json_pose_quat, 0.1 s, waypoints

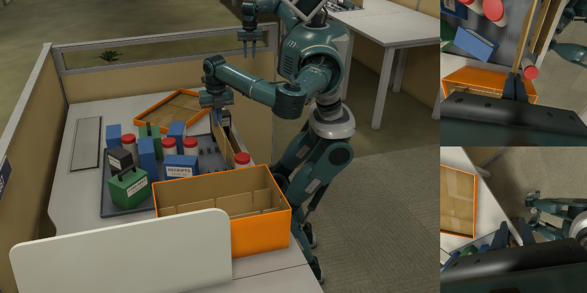R 274 -267 319, 1 0 -100, -100 0 -1, 26. L 393 304 278, 0 -1 -100, -96 -26 0, 2. Base. Camera 294 1526 949, 6 -84 -53, -100 -5 -4
{"right": {"position": [0.274, -0.267, 0.319], "rotation": [0.002, -0.706, 0.708, -0.003], "gripper": 0.026}, "left": {"position": [0.393, 0.304, 0.278], "rotation": [0.003, 0.795, -0.606, 0.005], "gripper": 0.002}, "base": [0.000, 0.000, 0.000]}

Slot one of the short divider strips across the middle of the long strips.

{"right": {"position": [0.275, -0.267, 0.319], "rotation": [0.002, -0.708, 0.706, -0.004]}, "left": {"position": [0.389, 0.413, 0.278], "rotation": [0.005, 0.795, -0.606, 0.004], "gripper": 0.000}}
